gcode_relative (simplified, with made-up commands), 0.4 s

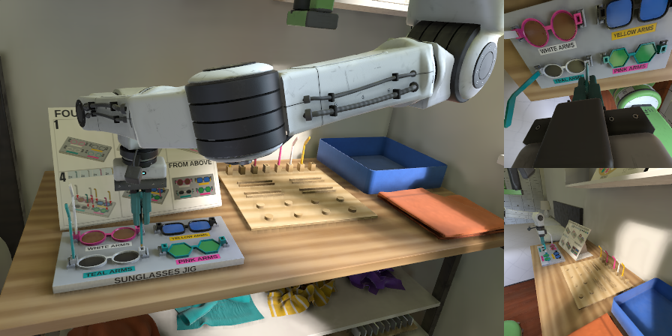R 500 467 120, 0 0 -100, 14 -99 0, 8. Base. Camera -172 419 508, 90 -23 -37, -21 -97 9

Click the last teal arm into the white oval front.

G91 G1 X-1.7 Y0.2 Z-2.1 A-0.5 B0.2 C0.0 S0.0
